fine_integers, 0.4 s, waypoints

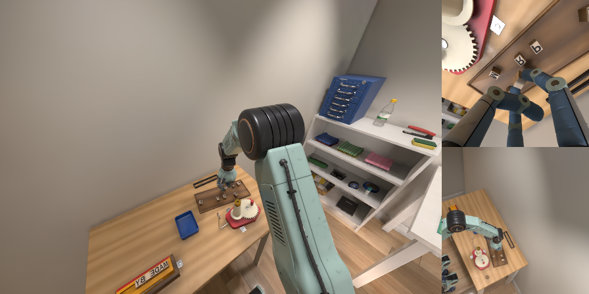R 459 -154 82, 0 -1 -100, 99 11 0, 28, tips 0 29 102, 17 9 149, -16 9 149. Base. Camera 48 161 707, 68 -46 -57, -56 -83 0
45899,-15434,8171,20868,23386,-115,2835,0,2882,10186,1718,917,14910,-1601,873,14937,0,0,0

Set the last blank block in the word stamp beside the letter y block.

41190,-357,11802,15123,27479,-127,1352,0,2860,10209,1405,865,14792,-1265,818,14841,1,3,0
